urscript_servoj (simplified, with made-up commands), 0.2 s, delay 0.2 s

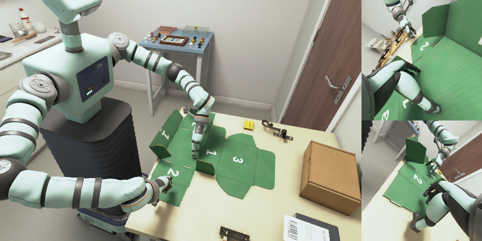R joints 63 74 -70 90 142 -51 -56, 512 -260 22, 8 11 -99, 25 96 12, 30, tips 13 10 91, 13 68 91, 5 37 63. L joints 68 27 -54 71 104 -72 -16, 550 -7 11, 0 -1 -100, -17 99 -1, 62, tips 13 12 102, 13 -88 104, 5 -37 63. Torso joints 239. Base. Camera 700 -616 677, -26 73 -63, 94 35 1
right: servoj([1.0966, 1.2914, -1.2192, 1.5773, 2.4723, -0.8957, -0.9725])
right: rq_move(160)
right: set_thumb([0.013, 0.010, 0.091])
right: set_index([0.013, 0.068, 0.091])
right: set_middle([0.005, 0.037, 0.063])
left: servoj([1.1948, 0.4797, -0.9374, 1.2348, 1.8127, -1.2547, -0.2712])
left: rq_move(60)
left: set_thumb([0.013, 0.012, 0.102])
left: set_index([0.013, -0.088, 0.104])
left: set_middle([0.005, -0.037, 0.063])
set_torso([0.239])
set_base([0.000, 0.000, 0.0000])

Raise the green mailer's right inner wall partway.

right: servoj([1.0868, 1.2443, -1.2541, 1.5439, 2.4602, -0.8519, -1.0113])
right: rq_move(161)
right: set_index([0.013, 0.069, 0.092])
left: servoj([1.1757, 0.4631, -0.9434, 1.2050, 1.7993, -1.2404, -0.3011])
left: rq_move(106)
left: set_thumb([0.015, 0.004, 0.103])
left: set_index([0.014, -0.074, 0.107])
set_base([0.000, 0.000, -0.0001])
